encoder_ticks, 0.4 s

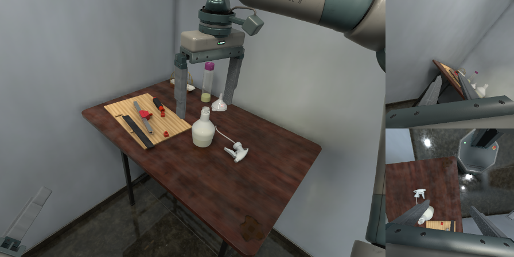R joints 146 44 -124 95 -52 97 -138, 534 -316 300, 0 0 -100, 0 100 0, 128. L joints 46 49 -61 135 -10 -44 116, 620 84 104, 83 -56 0, -39 -57 73, 52. Torso joints 463. Base. Camera 185 -31 565, 65 -47 -60, -54 -84 7
3713,2548,642,3132,1457,3150,474,128,2566,2603,1350,3589,1936,1550,3368,52,463,0,0,2048

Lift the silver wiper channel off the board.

3714,2549,642,3132,1457,3150,474,128,2566,2604,1350,3591,1936,1549,3368,52,463,100,47,1986
